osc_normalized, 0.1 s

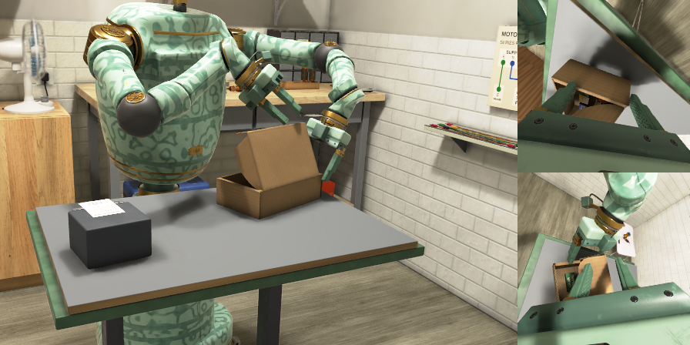R 476 -11 224, 61 46 -64, 75 -10 65, 42. L 518 34 82, -19 -42 -89, 98 -9 -17, 95. Base. Camera 1217 -1135 453, -57 77 -27, 80 60 4

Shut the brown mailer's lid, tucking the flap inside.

[-0.026, 0.003, -0.081, 0.002, 0.020, -0.001, 0.24, 0.000, 0.000, 0.000, 0.000, 0.000, 0.000, -0.66, 0.000, 0.000, 0.000]
